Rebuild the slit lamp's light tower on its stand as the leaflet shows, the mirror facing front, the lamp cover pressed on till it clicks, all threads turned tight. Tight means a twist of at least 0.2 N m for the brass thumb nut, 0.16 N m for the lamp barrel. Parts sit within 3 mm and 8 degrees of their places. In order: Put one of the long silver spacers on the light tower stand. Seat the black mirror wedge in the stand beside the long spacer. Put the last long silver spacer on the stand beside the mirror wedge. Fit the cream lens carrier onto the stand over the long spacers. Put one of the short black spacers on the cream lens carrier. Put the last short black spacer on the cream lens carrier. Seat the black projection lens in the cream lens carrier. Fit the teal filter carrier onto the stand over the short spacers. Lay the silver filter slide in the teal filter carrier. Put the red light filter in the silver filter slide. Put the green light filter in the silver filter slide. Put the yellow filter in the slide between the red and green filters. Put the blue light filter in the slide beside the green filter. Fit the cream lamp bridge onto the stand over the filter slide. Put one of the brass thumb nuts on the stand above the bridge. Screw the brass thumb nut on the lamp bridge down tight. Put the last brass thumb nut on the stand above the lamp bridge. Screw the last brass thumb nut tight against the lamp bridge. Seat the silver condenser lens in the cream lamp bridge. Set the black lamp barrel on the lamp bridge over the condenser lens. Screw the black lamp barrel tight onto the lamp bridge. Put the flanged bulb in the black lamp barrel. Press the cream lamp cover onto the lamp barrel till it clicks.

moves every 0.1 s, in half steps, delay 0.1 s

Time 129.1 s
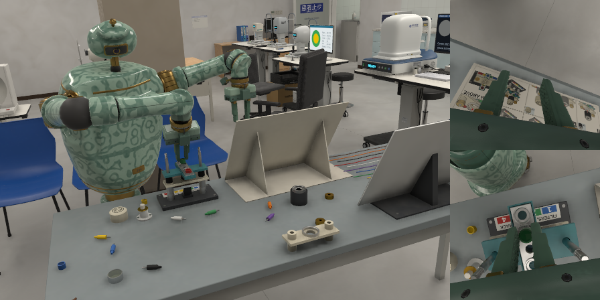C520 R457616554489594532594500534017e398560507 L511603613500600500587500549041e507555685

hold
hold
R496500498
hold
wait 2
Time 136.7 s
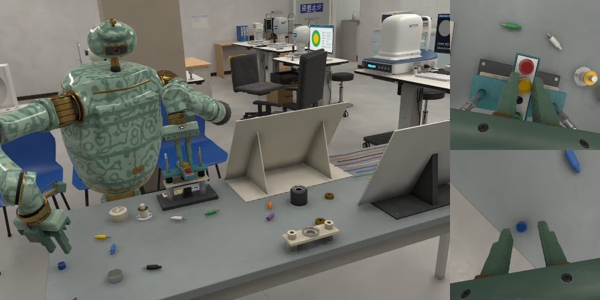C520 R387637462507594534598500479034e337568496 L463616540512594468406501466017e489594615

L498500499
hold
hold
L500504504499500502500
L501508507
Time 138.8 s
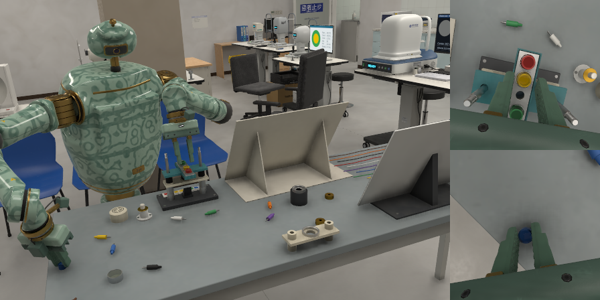C520 R385648464507594533598500479017e336572496 L463614542512594468406500466028e491592616

hold
hold
hold
hold
R498480504 L502482505502498501500
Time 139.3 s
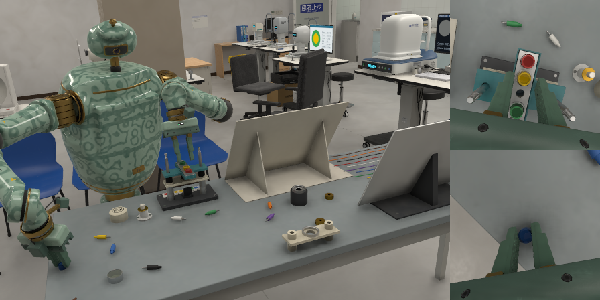C520 R385648464507594533598500479017e336572496 L463613542512594468406500466028e491591616

R503458508e492480503 L507462510501496503500e509470500
R516440527500496500500 L517438521501492503500e518448508
R533434550502492501500 L533428534502486505500e530434522
R550438575502488501500 L552438554504476511500e543436546
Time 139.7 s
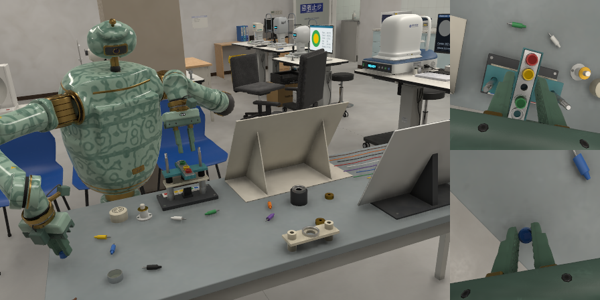C520 R387640467507594533598500481017e334569497 L465604544512594469408499462028e493586616

R563442594500484500500 L569462570507466514500e550452569
R571444602500482500500 L583478583509462515500e552464585
R572444604500484500500 L589484590509458515500e548468594
R570446604502484501500 L590486593509456515500e540472597
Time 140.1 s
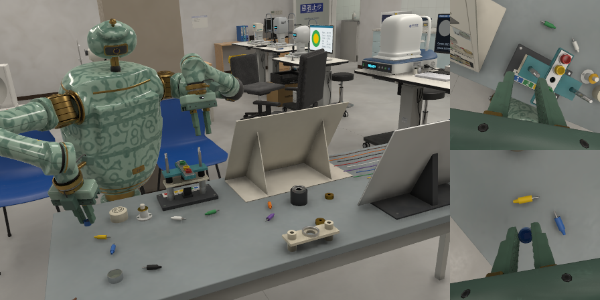C520 R401628485503595532600500492017e334565497 L480596559509596475420492441028e503575629

R571444602502482501500 L588486592511456516500
R571446602502482501500 L591484591511456514500
R572446603502484501500 L591486591512456512500
R570446604503484499500 L591486591510456511500
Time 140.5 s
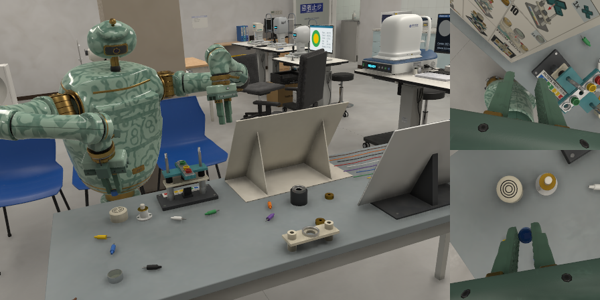C520 R415617506498595532600501504017e344559496 L499593578506598484443490418028e510569649

R570446604503484499500 L588486592511456509500
R571446602501484498500 L590484593512456508500
R572446603501484498500e596460517 L589484590512456508500e500482539
R572448604503484499500 L588486588512458508500e493472556
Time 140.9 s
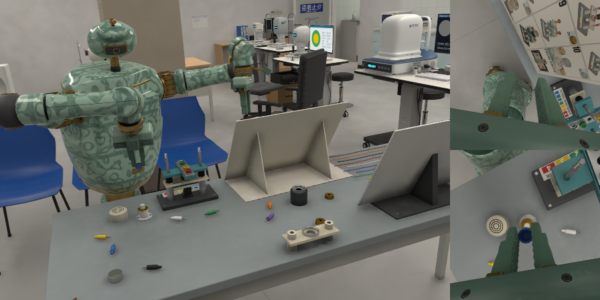C520 R430606526495595532599501515017e360553496 L517590597503600492472493404028e511563666

R572458604502484501500 L581488582511460505500
R569486601503484499500 L563488565508468501500
R566518593503484499500 L538492541506480501500
R558556581503486499500 L518496519504490500500
